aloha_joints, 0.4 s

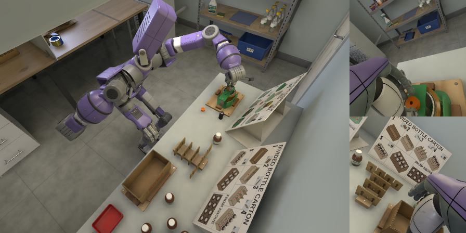R joints 150 83 -69 127 94 -98 44, 410 -305 238, 0 0 -100, 100 0 0, 96, tips 15 -12 123, 21 106 124, 4 106 125, -13 107 122. L joints 153 33 -120 79 102 -114 158, 549 277 102, 0 -1 -100, 52 -86 1, 23, tips 14 -27 124, 24 -64 125, 6 -65 125, -10 -42 56. Torso joints 261. Base. Camera 794 -569 935, -38 46 -81, 80 60 -3
[2.664, 0.568, -2.101, 1.386, 1.774, -1.990, 2.761, 0.24, 0.014, -0.027, 0.124, 0.024, -0.064, 0.125, 0.006, -0.065, 0.125, -0.010, -0.042, 0.056, 2.626, 1.444, -1.196, 2.219, 1.639, -1.708, 0.774, 1.00, 0.015, -0.012, 0.123, 0.021, 0.106, 0.124, 0.004, 0.106, 0.125, -0.013, 0.107, 0.122, 0.261, 0.000, 0.000, 0.000]

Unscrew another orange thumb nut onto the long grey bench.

[2.761, 0.789, -2.074, 1.845, 1.381, -1.744, 2.143, 0.34, 0.015, -0.023, 0.124, 0.024, -0.070, 0.125, 0.006, -0.070, 0.125, -0.010, -0.041, 0.062, 2.626, 1.444, -1.196, 2.220, 1.638, -1.707, 0.776, 1.00, 0.015, -0.012, 0.123, 0.021, 0.106, 0.124, 0.004, 0.106, 0.125, -0.013, 0.107, 0.122, 0.261, 0.000, 0.000, 0.000]
